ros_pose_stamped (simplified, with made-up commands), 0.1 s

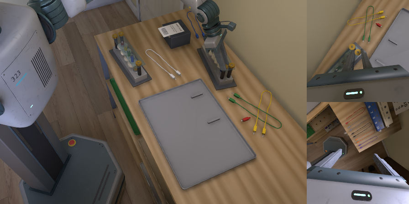R 332 -501 1228, 0 0 -100, 0 -100 0, 128. L 700 438 904, 42 -8 -91, -19 -98 1, 24. Base. Camera 644 -458 1789, -17 57 -80, 97 26 -2
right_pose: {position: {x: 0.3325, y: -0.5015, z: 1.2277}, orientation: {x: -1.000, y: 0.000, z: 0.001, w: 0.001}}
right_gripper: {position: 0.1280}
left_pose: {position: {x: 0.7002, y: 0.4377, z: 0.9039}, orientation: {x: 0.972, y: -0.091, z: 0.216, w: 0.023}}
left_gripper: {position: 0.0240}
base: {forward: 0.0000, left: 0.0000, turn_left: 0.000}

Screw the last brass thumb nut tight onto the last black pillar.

right_pose: {position: {x: 0.3323, y: -0.5013, z: 1.2278}, orientation: {x: -1.000, y: 0.000, z: 0.001, w: 0.001}}
left_pose: {position: {x: 0.7001, y: 0.4384, z: 0.9048}, orientation: {x: 0.972, y: -0.091, z: 0.216, w: 0.023}}
left_gripper: {position: 0.0340}
base: {forward: -0.0001, left: 0.0001, turn_left: 0.001}
